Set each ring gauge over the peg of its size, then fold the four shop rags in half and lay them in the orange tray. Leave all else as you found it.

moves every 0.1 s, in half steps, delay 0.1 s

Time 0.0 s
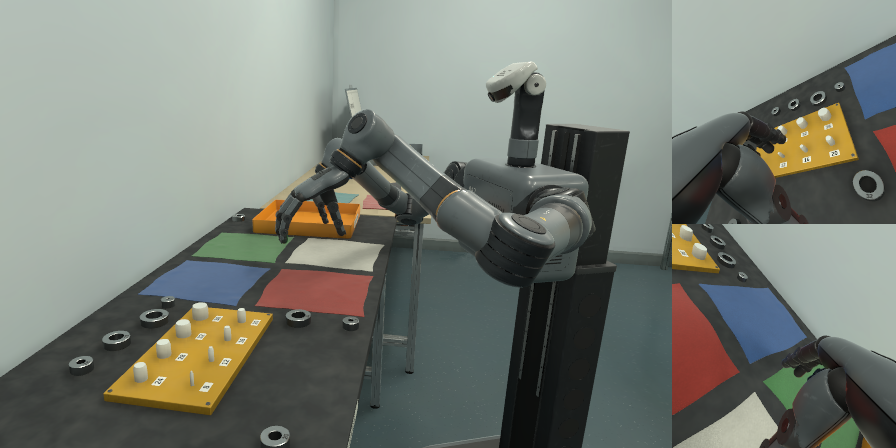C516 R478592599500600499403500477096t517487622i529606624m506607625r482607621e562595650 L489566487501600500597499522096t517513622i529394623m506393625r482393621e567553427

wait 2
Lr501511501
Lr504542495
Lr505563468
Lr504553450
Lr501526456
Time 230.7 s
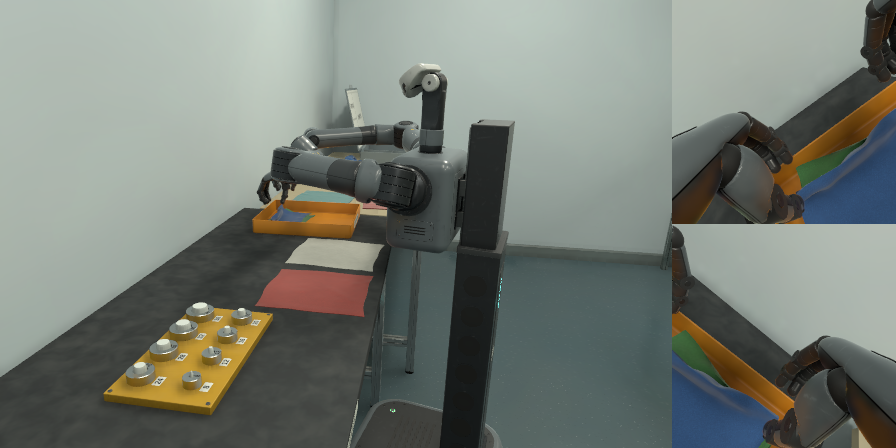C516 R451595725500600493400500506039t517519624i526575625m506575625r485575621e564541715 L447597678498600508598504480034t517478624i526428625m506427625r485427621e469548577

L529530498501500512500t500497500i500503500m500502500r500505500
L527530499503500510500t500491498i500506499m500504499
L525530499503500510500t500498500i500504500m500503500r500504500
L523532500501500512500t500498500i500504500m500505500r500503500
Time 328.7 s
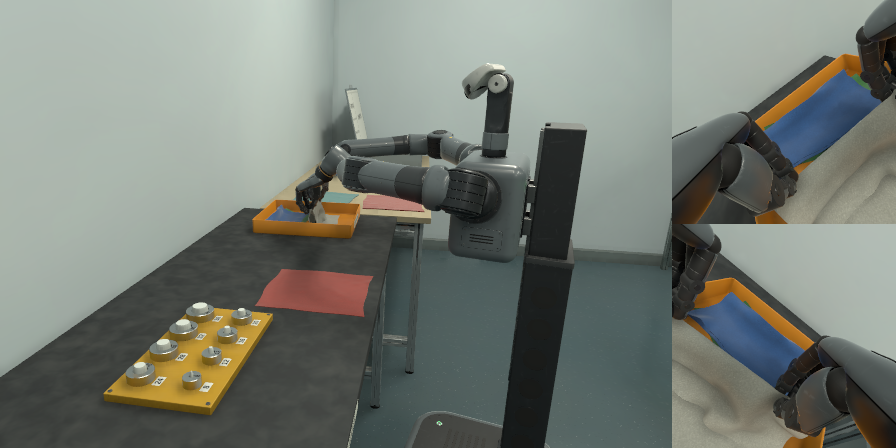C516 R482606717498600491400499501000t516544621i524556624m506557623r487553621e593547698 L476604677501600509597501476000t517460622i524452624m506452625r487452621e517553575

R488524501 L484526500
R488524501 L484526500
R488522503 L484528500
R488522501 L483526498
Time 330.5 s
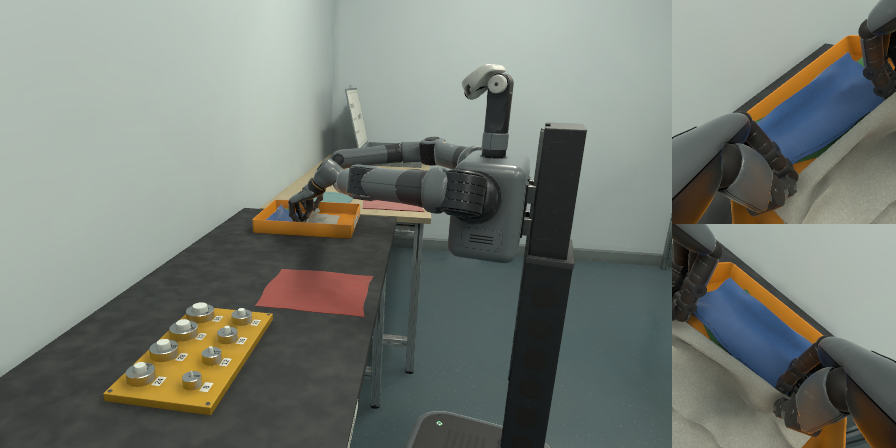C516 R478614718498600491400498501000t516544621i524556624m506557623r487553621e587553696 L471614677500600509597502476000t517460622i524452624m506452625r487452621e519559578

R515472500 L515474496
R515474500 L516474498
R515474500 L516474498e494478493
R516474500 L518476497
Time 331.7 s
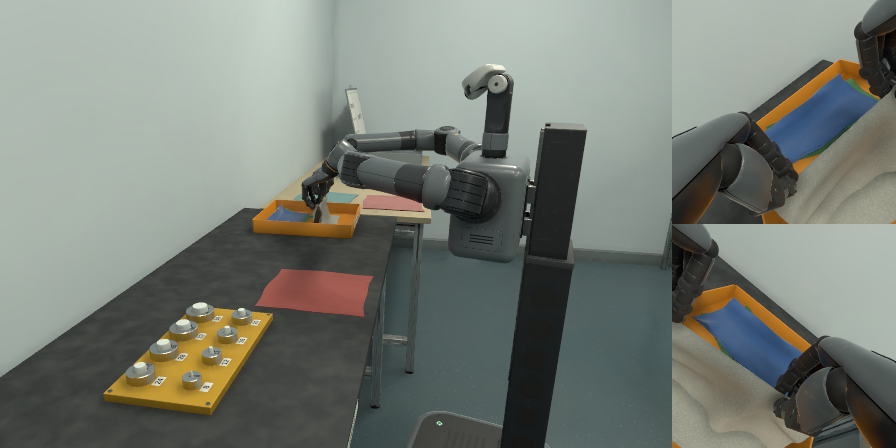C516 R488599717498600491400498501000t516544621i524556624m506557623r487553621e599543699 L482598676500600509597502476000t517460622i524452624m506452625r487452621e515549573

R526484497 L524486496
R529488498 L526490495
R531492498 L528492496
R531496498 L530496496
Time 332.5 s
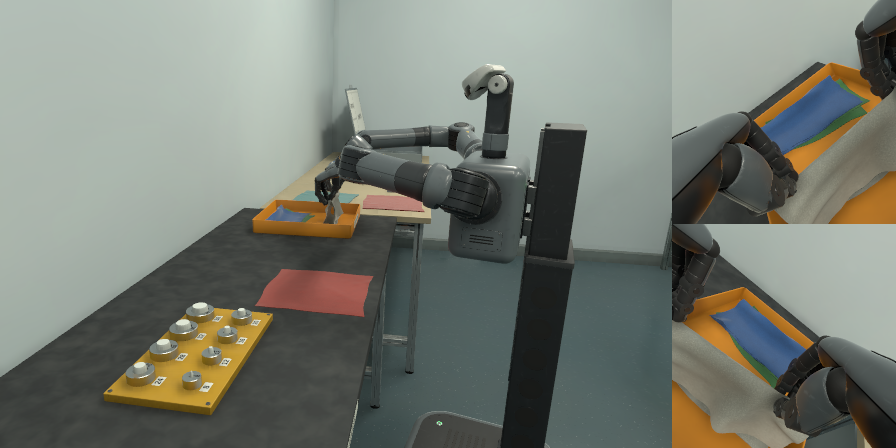C516 R500595715498600491400498502000t516544621i524556624m506557623r487553621e612540700 L493594674500600509597502476000t517460622i524452624m506452625r487452621e514546571

R514500498 L512500497
L506500498
R502498501
hold
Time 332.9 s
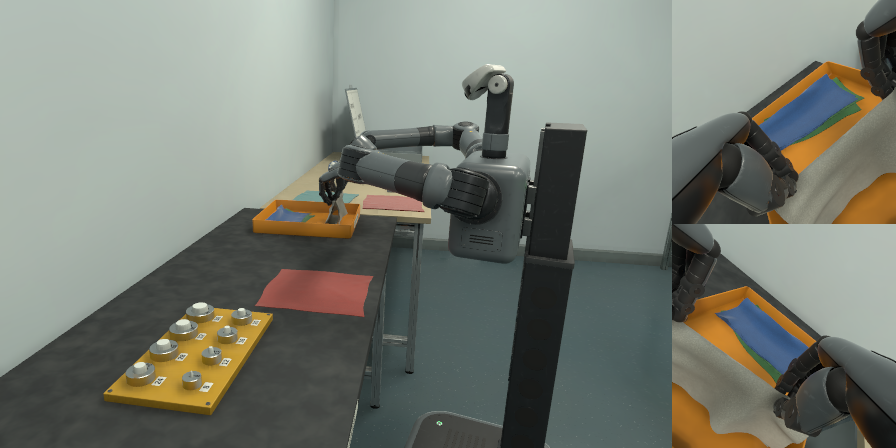C516 R503595715498600491400498502000t516544621i524556624m506557623r487553621e615540700 L496594674500600509597502476000t517460622i524452624m506452625r487452621e514546571

hold
hold
hold
hold
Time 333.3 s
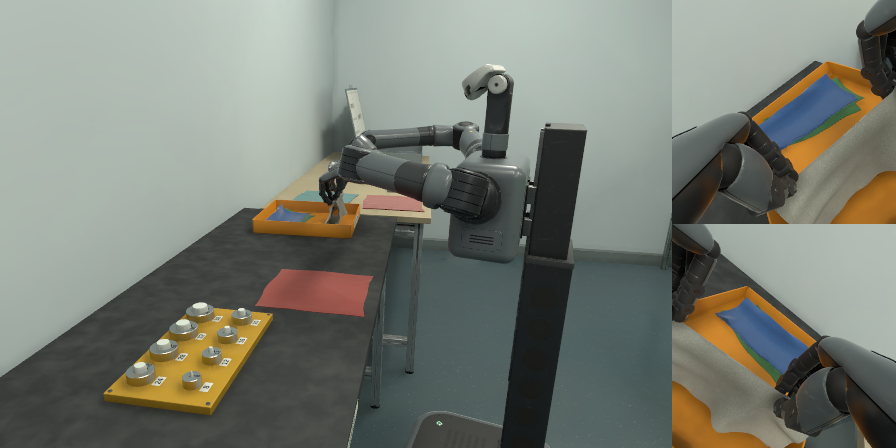C516 R503595715498600491400498501000t516544621i524556624m506557623r487553621e615540700 L496594674500600509597502476000t517460622i524452624m506452625r487452621e514546571

hold
hold
hold
hold
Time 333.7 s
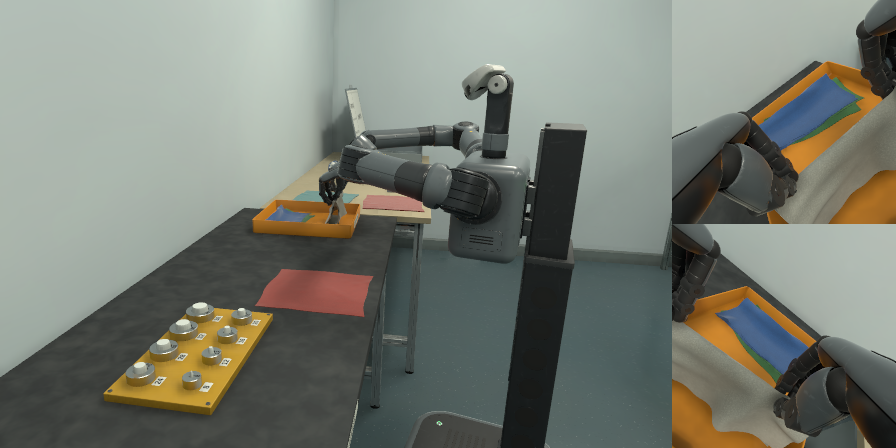C516 R503595715498600491400499501000t516544621i524556624m506557623r487553621e615540700 L496594674501600509597502476000t517460622i524452624m506452625r487452621e514546571

hold
hold
hold
R498504501 L498504499
R494508502 L494508500
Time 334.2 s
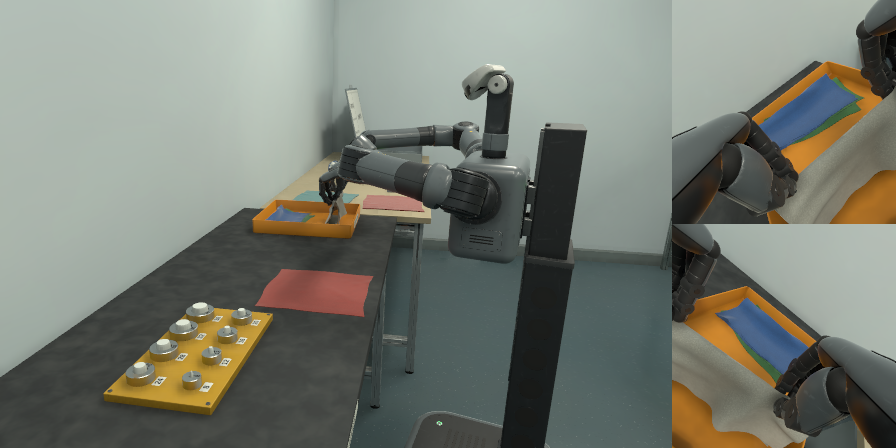C516 R503595715498600491400499501000t516544621i524556624m506557623r487553621e615540700 L496594674501600509597502476000t517460622i524452624m506452625r487452621e514546571

R490510503 L490512501
R487514504 L488516501
R486516502 L485516500
R488514501e485498500 L484516500
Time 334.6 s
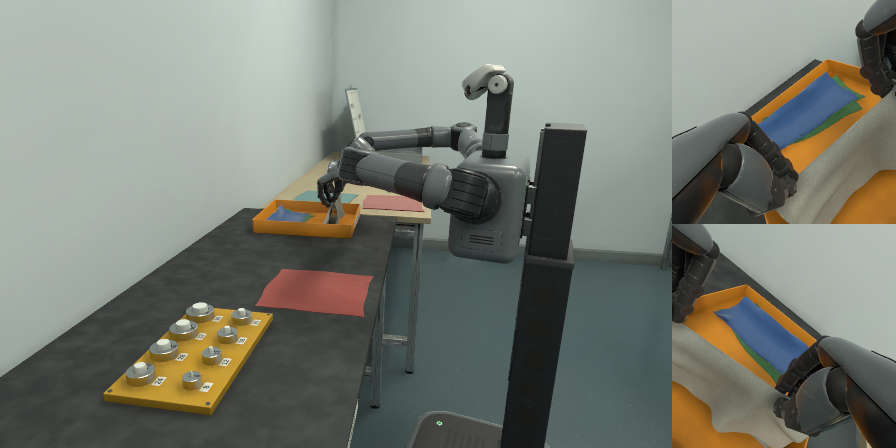C516 R501598715498600491400499501000t516544621i524556624m506557623r487553621e612541700 L494597674501600509597502476000t517460622i524452624m506452625r487452621e514547571

R488514501 L485516500
R486514502 L487516499
R488516501 L485516500
R486514502 L484516500
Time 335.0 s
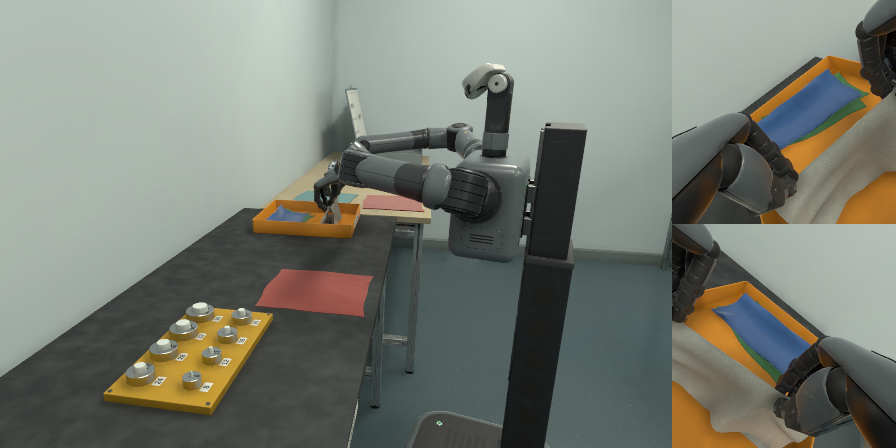C516 R498601715498600491400498501000t516544621i524556624m506557623r487553621e609542700 L491601674501600509597502476000t517460622i524452624m506452625r487452621e514549572

R487514504 L485516500
R488514503 L486514502
R488512501 L486514502
R488510501 L487514499
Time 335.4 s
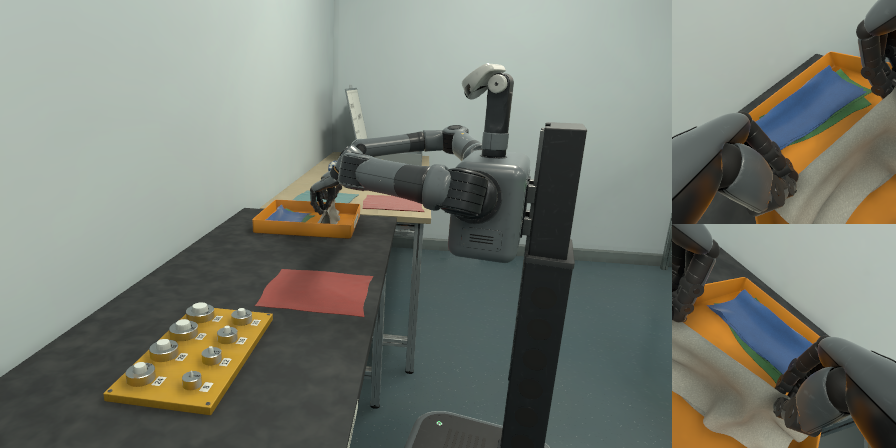C516 R495604716499600491400499501000t516544621i524556624m506557623r487553621e606543700 L489603675501600509597502476000t517460622i524452624m506452625r487452621e514551572

R490508501 L489510499
R494506502 L491506498
L496504499
hold
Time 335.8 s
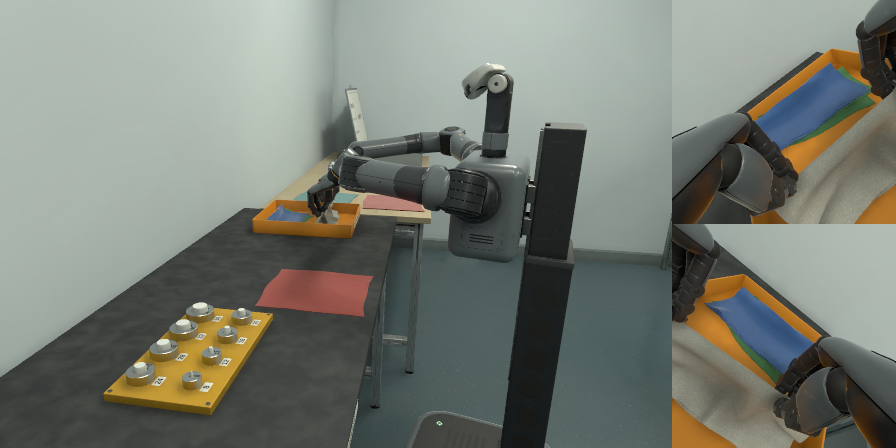C516 R493606716498600491400499501000t516544621i524556624m506557623r487553621e604544700 L486606675501600509597502476000t517460622i524452624m506452625r487452621e514552573

hold
hold
hold
R498502501 L495502497
R494504500 L489504499
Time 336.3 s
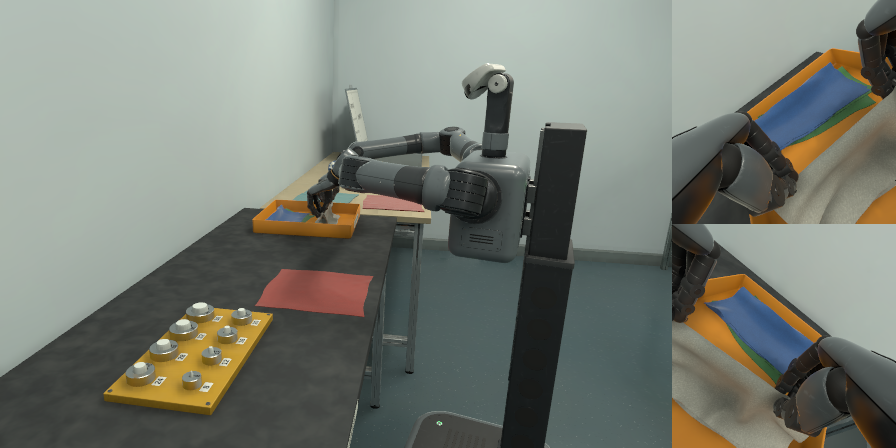C516 R493606716498600491400498501000t516544621i524556624m506557623r487553621e604544700 L486606675501600509597502476000t517460622i524452624m506452625r487452621e514552573

R491508498 L483508498
R489510499 L481510499
R489510499 L481510499
R490510501 L481510499
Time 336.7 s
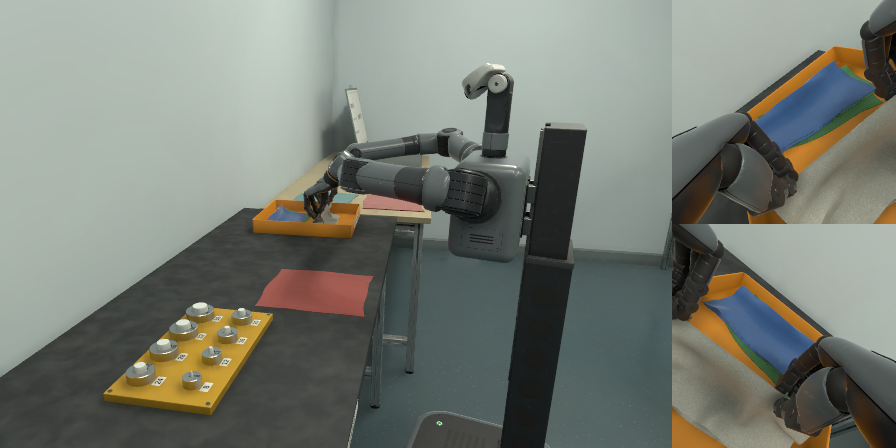C516 R491608716498600491400498501000t516544621i524556624m506557623r487553621e602545700 L483608675501600509597502476000t517460622i524452624m506452625r487452621e515553573

R488512501 L479510500
R487512499 L479510500
R487510499 L479510500
R489510499 L479510500
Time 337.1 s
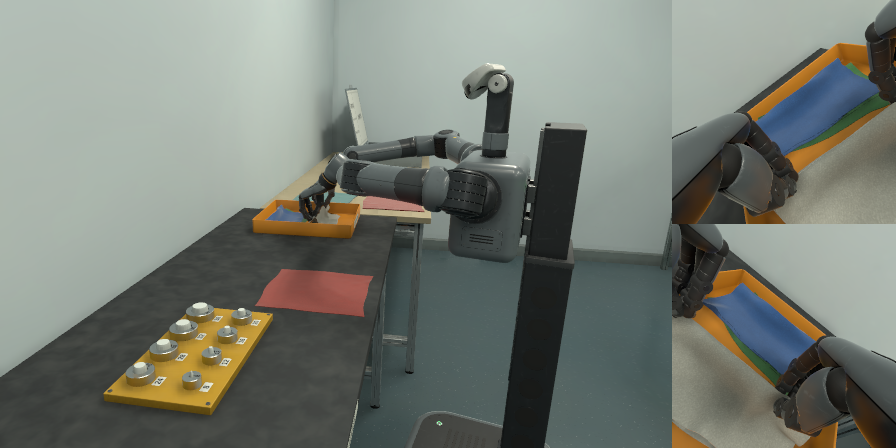C516 R488611716498600491400499501000t516544621i524556624m506557623r487553621e599547699 L479610675501600509597502476000t517460622i524452624m506452625r487452621e515555574

R489510499 L481512499
R489510499 L483514498
R487512499 L481514497
R487512499 L481514497
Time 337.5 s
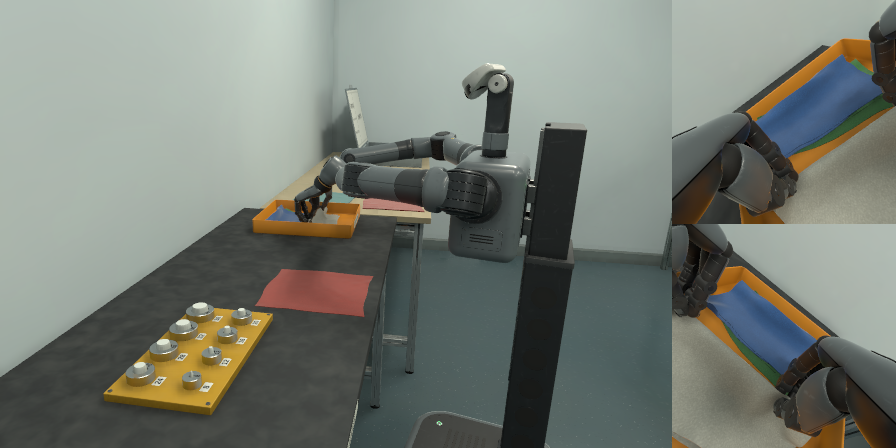C516 R485613715498600491400499501000t516544621i524556624m506557623r487553621e596549699 L474613676501600509597502476000t517460622i524452624m506452625r487452621e516557575

R489510499 L483514498
R491508498 L485512498
R494506500 L487508497
R494506500 L491506498
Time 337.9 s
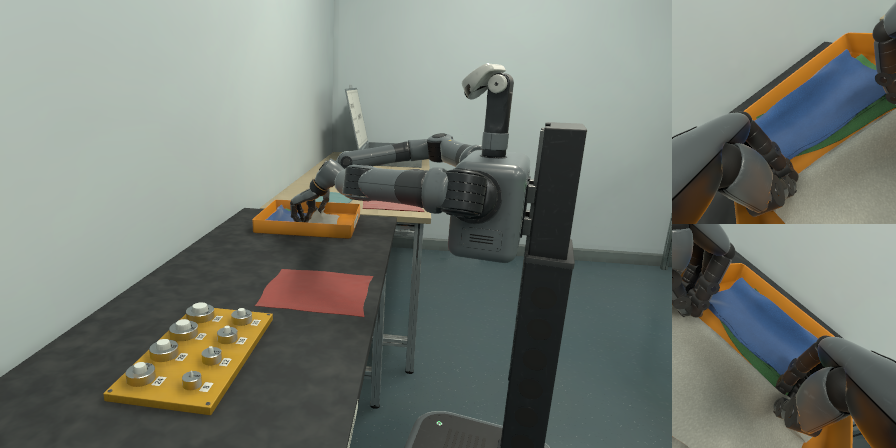C516 R483615715498600491400498501000t516544621i524556624m506557623r487553621e594550698 L472615675501600509597501476000t517460622i524452624m506452625r487452621e517559576

L495504497
hold
L498500499
hold
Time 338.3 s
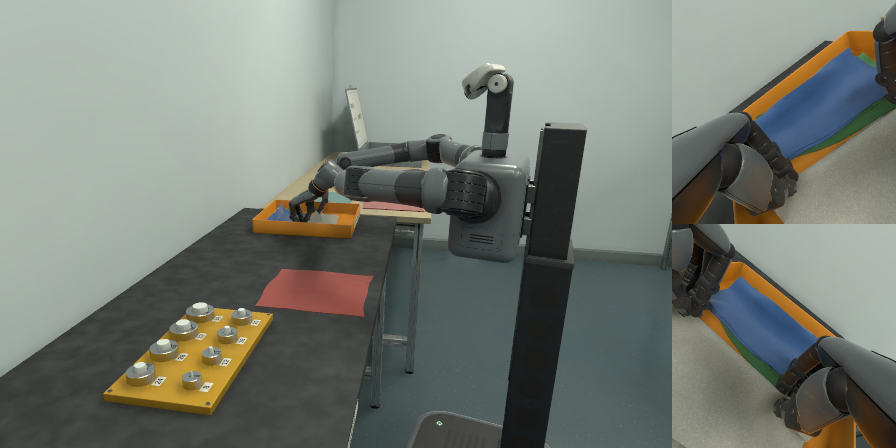C516 R483616715498600491400498501000t516544621i524556624m506557623r487553621e593551698 L471616675501600509597502476000t517460622i524452624m506452625r487452621e517559576

hold
Rt503518492 Lt503479491i499514493
Rt502509496i500494497m500499500r500504501 Lt502488495i500504498m500501497r500494501
Rt501492501i501506500m500508501r499508500 Lt500505500i501491501m500488499r499487501
Rt501480502i501514500m500514501r498518500 Lt499517502i502479501m500482501r498479500
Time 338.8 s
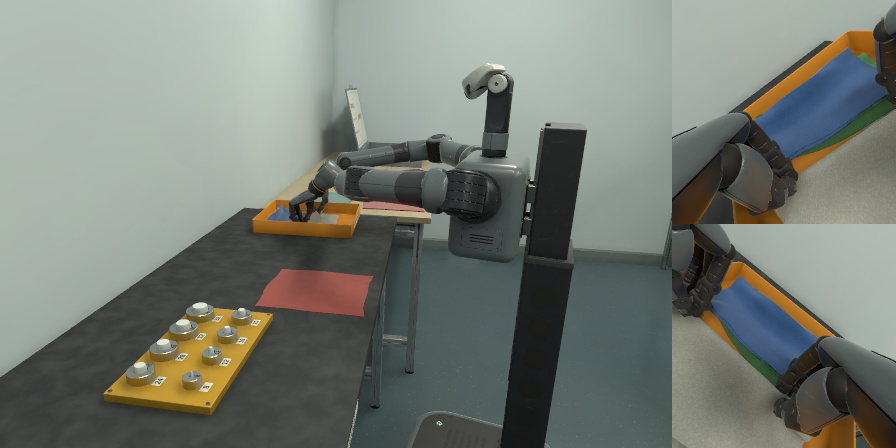C516 R483616715498600491400498501000t516544621i524557624m506557623r487555621e593551698 L471616675501600509597502476000t517459622i524451624m506450625r487450622e517559576

Rt500477502i501514500m500514501r499514500 Lt499520502i502479500m500480499r499484500
Rt500483502i501511501 Lt500515502m500486500r499492499
Rt500493501i500504501m500505501r500504500 Lt500506500m500494499r500495499
Rt500499500m500501500 Lt500501500i500498500
